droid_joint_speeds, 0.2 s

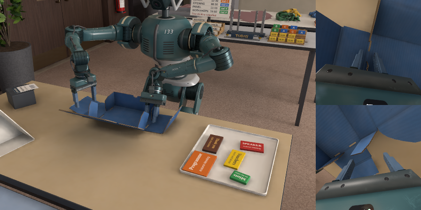R joints 97 33 -100 82 96 -85 -25, 532 -170 91, 0 -1 -100, 96 -27 0, 85. L joints 94 34 -113 121 52 -74 99, 447 118 21, 47 5 -88, 5 -100 -3, 30. Torso joints 303. Base. Camera 1531 695 709, -80 -40 -45, -44 90 -1

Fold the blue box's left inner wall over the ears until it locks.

[-0.09, -0.33, 0.10, -0.03, -0.05, -0.04, -0.91, 0.06, 0.00, 0.00, 0.00, 0.00, 0.00, 0.00, 0.00, 0.72, 0.000, 0.000, 0.000, 0.00]
